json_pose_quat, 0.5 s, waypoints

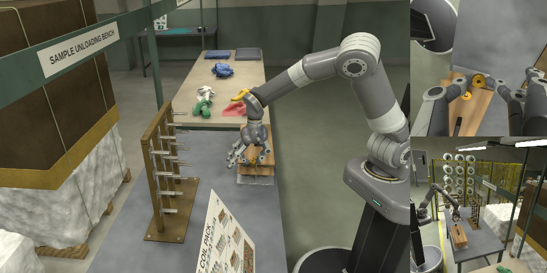R 428 -310 182, 1 0 -100, 98 -21 1, 25, tips 0 -25 175, 30 106 171, 0 23 177, -30 100 174. Base. Camera 895 625 902, -23 -84 -50, -95 29 -5
{"arm": {"position": [0.428, -0.310, 0.182], "rotation": [0.002, 0.779, 0.628, 0.003], "gripper": 0.025, "thumb": [0.000, -0.025, 0.175], "index": [0.030, 0.106, 0.171], "middle": [0.000, 0.023, 0.177], "ring": [-0.030, 0.100, 0.174]}, "base": [0.000, 0.000, 0.000]}

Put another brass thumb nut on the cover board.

{"arm": {"position": [0.365, -0.440, 0.224], "rotation": [0.003, 0.700, 0.714, 0.001], "gripper": 0.011, "thumb": [0.000, -0.013, 0.171], "index": [0.030, 0.101, 0.174], "middle": [0.000, 0.004, 0.170], "ring": [-0.030, 0.095, 0.177]}, "base": [0.000, 0.000, 0.001]}
